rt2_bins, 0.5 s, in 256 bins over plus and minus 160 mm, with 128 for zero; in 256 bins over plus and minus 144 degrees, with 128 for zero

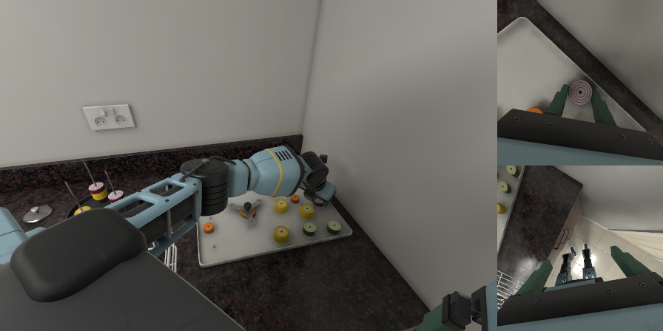R 263 -111 271, 16 0 -99, 0 -100 0, 110. L 688 178 24, 48 -9 -87, -18 -98 1, 43. Base. Head 35 34. Camera 76 51 554, 68 47 -56, 57 -82 0

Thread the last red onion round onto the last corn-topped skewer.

0 128 128 128 128 128 128 0 112 143 166 128 128 130 179 128 128 128 128 128
